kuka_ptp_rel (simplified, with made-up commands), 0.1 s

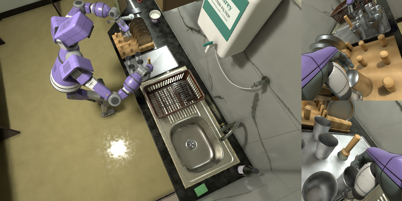R joints 56 44 -22 97 63 -74 -16, 542 -236 916, 0 0 -100, 77 63 0, 47, tips 15 15 124, 24 76 125, 6 77 125, -10 41 59. L joints 86 62 -69 101 93 -54 -29, 503 206 929, 1 0 -100, -50 87 -1, 64, tips 15 -7 124, 23 -86 125, 7 -86 125, -10 -40 66. Torso joints 447. Base. Camera 288 -969 2293, 12 33 -94, 92 -39 -2

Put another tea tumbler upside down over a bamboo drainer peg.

R: PTP_REL {A1 0.46, A2 0.15, A3 0.08, A4 0.32, A5 0.22, A6 -0.59, A7 0.36}
R: GRIP(31.8)
L: PTP_REL {A1 0.75, A2 0.21, A3 0.69, A4 0.19, A5 1.05, A6 -1.19, A7 0.22}
L: GRIP(64.3)
